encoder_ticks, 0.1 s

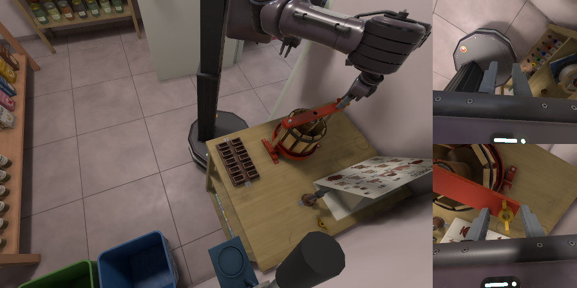R joints 111 48 -119 105 -74 15 -5, 458 -230 1031, -7 4 -100, 51 86 0, 48. L joints 89 58 -126 131 -60 -24 -143, 279 213 895, 0 0 -100, 86 -50 0, 22. Torso joints 824. Base. Camera -8 -835 1618, -1 48 -87, 99 14 6
3309,2590,689,3239,1210,2215,1995,48,3060,2703,610,3541,1362,1774,422,22,824,0,0,2048

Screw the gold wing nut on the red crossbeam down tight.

3311,2590,691,3264,1214,2196,2004,48,3060,2703,610,3542,1362,1774,422,22,824,0,0,2048
